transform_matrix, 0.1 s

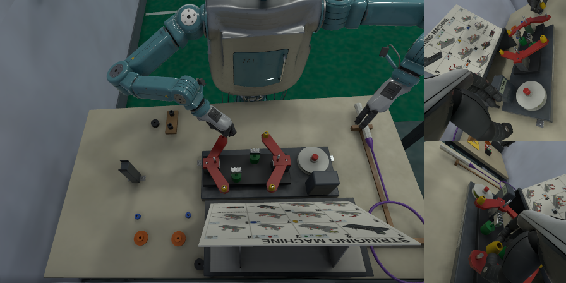R 414 -150 182, -1 0 -100, 50 87 0, 6, tips 18 32 106, 18 61 108, 6 45 63. L 427 300 264, 0 0 -100, -73 69 0, 40, tips 15 -19 124, 24 -74 125, 6 -74 125. Base. Camera 868 -117 972, -47 -8 -88, 0 100 -9
right matrix: -0.866 0.501 -0.007 0.414 0.501 0.866 0.002 -0.150 0.007 -0.002 -1.000 0.182; gripper: 0.006; thumb: 0.018 0.032 0.106; index: 0.018 0.061 0.108; middle: 0.006 0.045 0.063
left matrix: -0.686 -0.728 0.003 0.427 -0.728 0.686 -0.001 0.300 -0.001 -0.003 -1.000 0.264; gripper: 0.040; thumb: 0.015 -0.019 0.124; index: 0.024 -0.074 0.125; middle: 0.006 -0.074 0.125
base: 0.000 0.000 0.000

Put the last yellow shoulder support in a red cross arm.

right matrix: -0.866 0.500 -0.007 0.413 0.500 0.866 0.003 -0.151 0.007 -0.001 -1.000 0.178; gripper: 0.000; thumb: 0.018 0.038 0.104; index: 0.019 0.056 0.106
left middle: 0.006 -0.074 0.126
